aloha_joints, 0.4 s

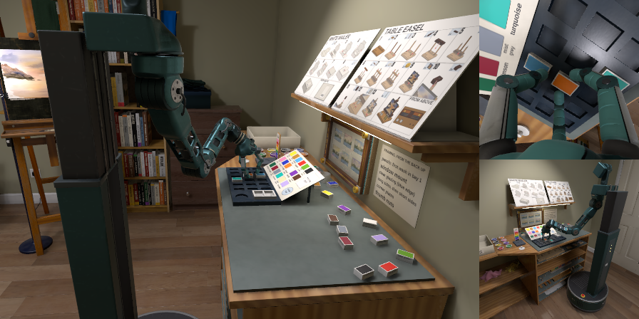R joints -63 29 88 -46 -87 -127, 409 395 869, 23 0 -97, -97 1 -23, 40, tips 0 -29 153, 24 14 153, -24 14 154. Torso joints 635. Base. Camera 186 -849 1361, 13 94 -32, 99 -13 3
[-1.091, 0.510, 1.536, -0.801, -1.517, -2.216, 0.27, 0.000, -0.029, 0.153, 0.024, 0.014, 0.153, -0.024, 0.014, 0.154, 0.635, 0.000, 0.000, 0.000]

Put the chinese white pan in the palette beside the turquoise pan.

[-1.088, 0.513, 1.551, -0.793, -1.529, -2.229, 0.27, 0.000, -0.030, 0.153, 0.025, 0.014, 0.153, -0.025, 0.014, 0.153, 0.635, 0.000, 0.000, 0.000]
